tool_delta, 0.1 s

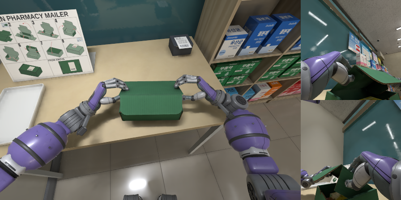R 111 411 318, -95 32 1, -26 -79 55, 31, tips 15 25 124, 21 71 125, 4 70 125, -13 71 121. L -96 405 311, 92 26 29, -6 83 -56, 2, tips 15 -41 123, 21 -58 124, 4 -59 125, -12 -65 121. Base. Head 0 56. Camera 541, 0 83 56, 100 0 0

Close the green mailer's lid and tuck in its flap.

R505495481501490509506t500495500i500502500m500503500r500502500 L500500501500500500498t501491496i500507498m501505498r500499500 B500500500 E500500
